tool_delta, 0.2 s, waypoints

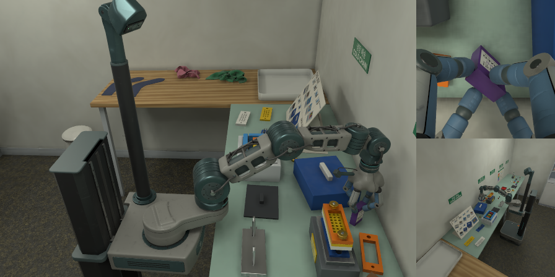R 491 853 918, 0 100 -1, 78 0 62, 43, tips 0 -31 157, 19 0 153, 0 31 157, -19 0 152. Base. Camera 1789, -3 52 86, 100 5 0

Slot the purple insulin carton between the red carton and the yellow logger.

R500500479500501500486t500509497i497500499m500487495r501500499 B500500500
